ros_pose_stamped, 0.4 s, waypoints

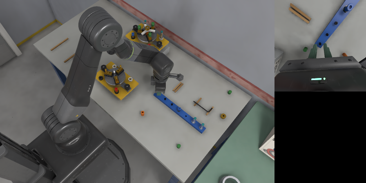R 517 -133 54, 0 0 -100, -76 -65 0, 22. Base. Camera 34 -464 1068, 35 35 -87, 69 -72 -1
pose: {position: {x: 0.5166, y: -0.1327, z: 0.0539}, orientation: {x: -0.908, y: 0.420, z: -0.002, w: 0.002}}
gripper: {position: 0.0223}
base: {forward: 0.0000, left: 0.0000, turn_left: 0.000}

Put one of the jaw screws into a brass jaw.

pose: {position: {x: 0.5161, y: -0.1320, z: 0.0315}, orientation: {x: -0.908, y: 0.420, z: -0.001, w: -0.003}}
